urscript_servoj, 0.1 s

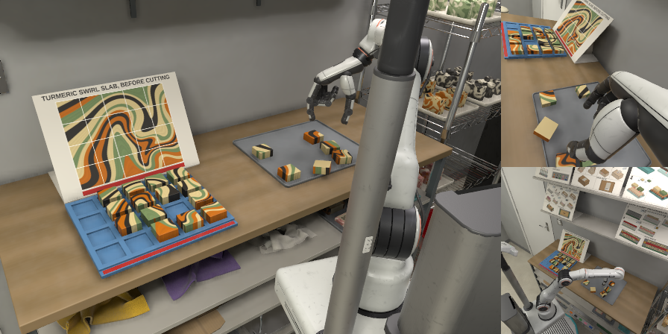R joints 29 30 72 0 111 -122, 595 -143 162, -24 11 -97, 51 86 -3, 52, tips 21 16 177, 22 116 178, 9 62 106, -14 57 94, -30 55 84. Torso joints 461. Base. Camera -507 507 724, 80 -29 -52, -32 -95 4
servoj([0.4977, 0.5174, 1.2579, -0.0043, 1.9381, -2.1342])
rq_move(158)
set_thumb([0.021, 0.016, 0.177])
set_index([0.022, 0.116, 0.178])
set_middle([0.009, 0.062, 0.106])
set_ring([-0.014, 0.057, 0.094])
set_little([-0.030, 0.055, 0.084])
set_torso([0.461])
set_base([0.000, 0.000, 0.0000])

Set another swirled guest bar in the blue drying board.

servoj([0.5024, 0.5536, 1.2490, -0.0710, 2.0756, -2.1114])
set_index([0.022, 0.117, 0.178])
set_middle([0.009, 0.061, 0.105])
set_little([-0.030, 0.056, 0.084])
